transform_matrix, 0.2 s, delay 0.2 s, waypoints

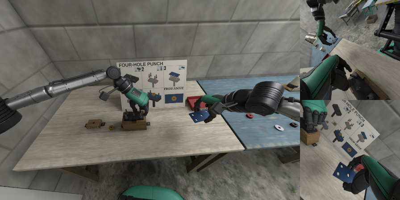R 430 -198 156, 1 0 -100, 94 34 1, 45, tips 15 16 124, 24 76 125, 6 76 126, -10 43 56, -22 42 51. L 443 81 125, 0 0 -100, 19 98 0, 11, tips 15 -28 125, 15 -65 125, 7 -44 70, -10 -40 64, -22 -40 57. Base. Head 5 37. Camera 142 7 516, 71 6 -70, 8 -100 -1
right matrix: -0.343 0.939 0.008 0.430 0.939 0.343 0.002 -0.198 -0.001 0.008 -1.000 0.156; gripper: 0.045; thumb: 0.015 0.016 0.124; index: 0.024 0.076 0.125; middle: 0.006 0.076 0.126; ring: -0.010 0.043 0.056; little: -0.022 0.042 0.051
left matrix: -0.981 0.193 0.002 0.443 0.193 0.981 0.005 0.081 -0.001 0.005 -1.000 0.125; gripper: 0.011; thumb: 0.015 -0.028 0.125; index: 0.015 -0.065 0.125; middle: 0.007 -0.044 0.070; ring: -0.010 -0.040 0.064; little: -0.022 -0.040 0.057
base: 0.000 0.000 0.000
head: 0.079 0.649

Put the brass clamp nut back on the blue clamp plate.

right matrix: -0.338 0.941 0.006 0.430 0.941 0.338 0.002 -0.198 0.000 0.006 -1.000 0.157; gripper: 0.031; thumb: 0.018 0.037 0.120; index: 0.023 0.065 0.123; middle: 0.006 0.066 0.123; little: -0.021 0.042 0.051
left matrix: -0.997 0.076 0.003 0.436 0.077 0.997 0.005 0.119 -0.003 0.005 -1.000 0.156; gripper: 0.027; thumb: 0.015 -0.018 0.125; index: 0.015 -0.076 0.125; middle: 0.006 -0.044 0.073; ring: -0.010 -0.041 0.065; little: -0.022 -0.040 0.058
base: 0.000 0.000 0.001
